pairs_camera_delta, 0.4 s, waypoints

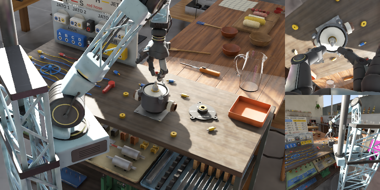R 65 -98 1914, -4 83 55, -51 -49 71, 31, tips 0 -30 176, 30 125 157, 0 24 178, -30 119 162. Base. Camera 2010, 4 -83 -56

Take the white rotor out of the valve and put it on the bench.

position x=+0 y=+16 z=+10 grip=+2 thumb thumb_x=+0 thumb_y=+1 thumb_z=+0 index index_x=+0 index_y=-1 index_z=+1 middle middle_x=+0 middle_y=+2 middle_z=+1 ring ring_x=+0 ring_y=+5 ring_z=-4 | base forward=+0 left=+0 turn_left=+0.0
